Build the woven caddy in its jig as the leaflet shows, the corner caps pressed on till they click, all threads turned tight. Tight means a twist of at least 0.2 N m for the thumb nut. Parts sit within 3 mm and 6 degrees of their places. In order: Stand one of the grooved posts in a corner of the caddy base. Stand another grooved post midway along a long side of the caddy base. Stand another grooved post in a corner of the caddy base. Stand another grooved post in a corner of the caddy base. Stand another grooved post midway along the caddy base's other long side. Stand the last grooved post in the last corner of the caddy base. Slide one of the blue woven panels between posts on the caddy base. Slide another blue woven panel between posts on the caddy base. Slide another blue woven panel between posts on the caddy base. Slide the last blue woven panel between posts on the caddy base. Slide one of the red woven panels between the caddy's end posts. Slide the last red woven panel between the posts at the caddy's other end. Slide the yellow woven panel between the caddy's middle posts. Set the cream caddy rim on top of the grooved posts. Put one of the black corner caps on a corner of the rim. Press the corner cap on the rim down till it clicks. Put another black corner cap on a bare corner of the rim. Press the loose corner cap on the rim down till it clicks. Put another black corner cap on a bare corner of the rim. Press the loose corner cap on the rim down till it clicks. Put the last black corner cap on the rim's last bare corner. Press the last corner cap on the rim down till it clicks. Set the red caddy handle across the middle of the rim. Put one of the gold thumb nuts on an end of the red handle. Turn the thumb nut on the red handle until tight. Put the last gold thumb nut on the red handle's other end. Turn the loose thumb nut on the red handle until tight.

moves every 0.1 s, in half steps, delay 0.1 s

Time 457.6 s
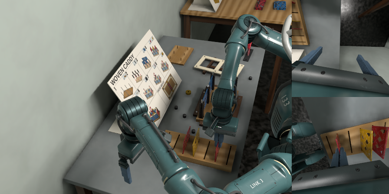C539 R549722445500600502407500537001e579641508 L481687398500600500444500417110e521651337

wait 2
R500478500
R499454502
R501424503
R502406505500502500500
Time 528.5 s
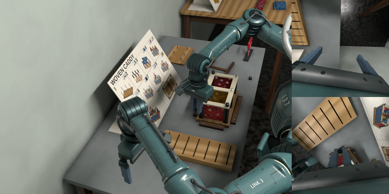C539 R535707482500600501430500571014e595643530 L481687398500600500444500417110e521650337

R531476568500516500500
R524492550501510498500
R515502535501508498500
R507512518
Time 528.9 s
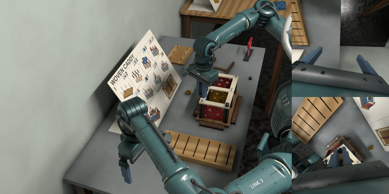C539 R541703494501600500438501578014e603641537 L481687398500600500444500417110e521650337

R501514507
R500510500
hold
R500502500
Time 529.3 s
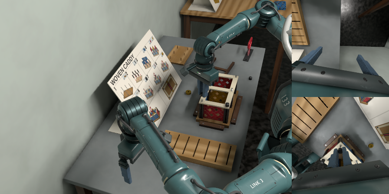C539 R542705496501600500439501579014e604642537 L481687398500600500444500417110e521650337

hold
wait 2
R498508499
R496516498
R498520499
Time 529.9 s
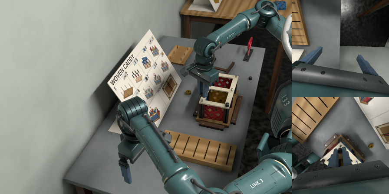C539 R542705496501600500439500579014e604643537 L481687398500600500444500417110e521650337

R500518500
R500512500
R499508502
R500506500
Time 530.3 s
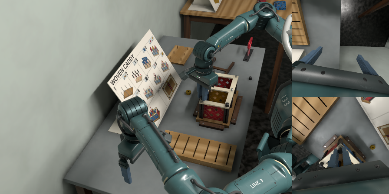C539 R542709496501600500439501579014e603644538 L481687398500600500444500417110e521650337

R500506500
R500506500
R500508500
R500508500
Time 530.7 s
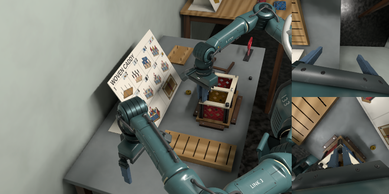C539 R541710496501600500439501579014e603645538 L481687398500600500444500417110e521650337

R500510500
hold
hold
R500502500500500500510
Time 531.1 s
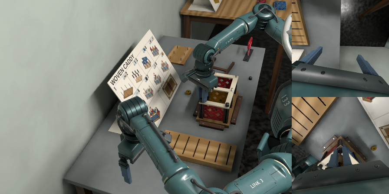C539 R541712496501600500439500579014e602646538 L481687398500600500444500417110e521650337

R500502500500500500509
hold
hold
R500498500
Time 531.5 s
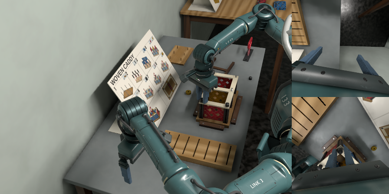C539 R541712496501600500439501579023e602646538 L481687398500600500444500417110e521651337

R500490500
R500482500499500502500
R500478500
R500478500
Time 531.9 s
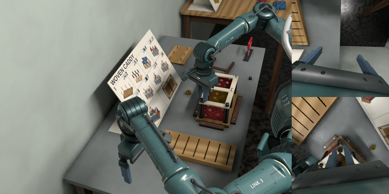C539 R541710496500600500439500579023e603645538 L481687398500600500444500417110e521650337

hold
R500494500
hold
R500500500500500500477
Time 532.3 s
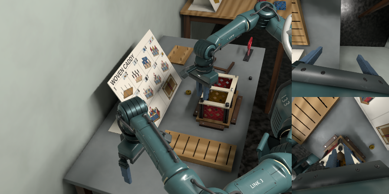C539 R542707496500600500439500579023e603644538 L481687398500600500444500417110e521650337

hold
hold
hold
hold
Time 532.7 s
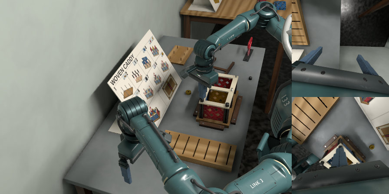C539 R541707496500600500439500579000e603644538 L481687398500600500444500417110e521650337

hold
R500504500
R500510500
R500516500
R500518500
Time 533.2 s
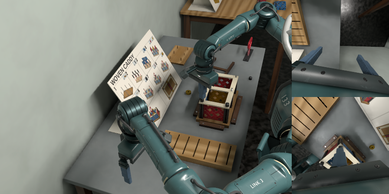C539 R541708496500600500439500579000e603644538 L481687398500600500444500417110e521650337

R500524500
R500530500500500500500
R500532500
hold
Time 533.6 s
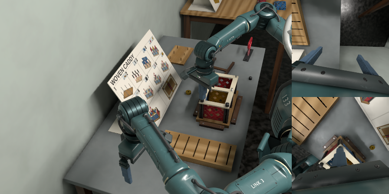C539 R541709496499600500439499579000e603645538 L481686398500600500444500417110e521650337

hold
hold
R500516500
R500498500
R500478500
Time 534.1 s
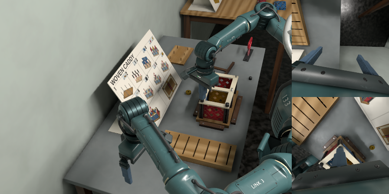C539 R542709496499600500439499579000e603645538 L481687398500600500444500417110e521651337

R500458500e507474494
R500456500
R500468500
R500480500
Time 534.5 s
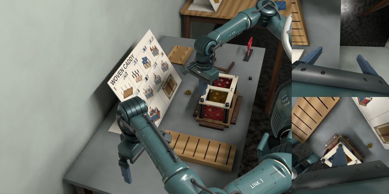C539 R542702496500600500439500579000e604641537 L481687398500600500444500417110e521650337

R500486500
hold
hold
R500500500
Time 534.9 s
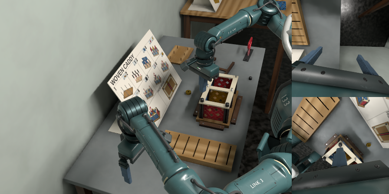C539 R541699496500600500439500579000e605640537 L481687398500600500444500417110e521650337

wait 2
B500498499
B501494496
B502487491
B503480486
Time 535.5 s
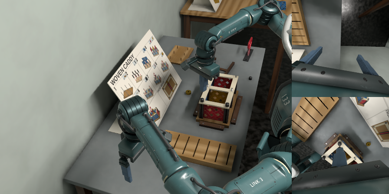C539 R543699498500600500439500579000e606640538 L481687400500600500444500417110e521650338

B504474481
B505470478
B505467476
B505464475
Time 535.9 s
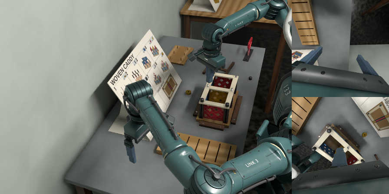C539 R553699515500600500445500583000e619640551 L486687421500600500438500421110e522650357

B506463474
B506464474
B505467476
B504471479
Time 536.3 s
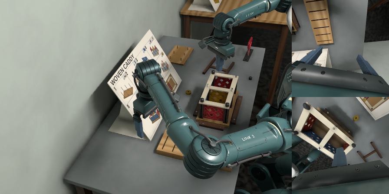C539 R565699532500600500450500587000e631640562 L492687443500600500433500425110e523650374

B504476482
B503481486
B502488491
B501494496
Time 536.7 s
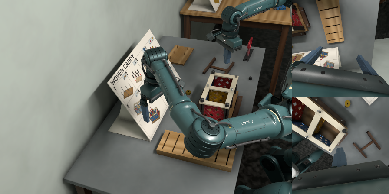C539 R575699543500600500454500589000e644640571 L497687458500600500430500429110e525650389

hold
hold
hold
hold
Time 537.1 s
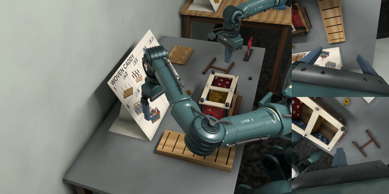C539 R575699544500600500455500589000e645640572 L498687459500600500430500429110e526650391

hold
R517506507500500500532
R536514518
R561528531500502500500
R576538540500504500500
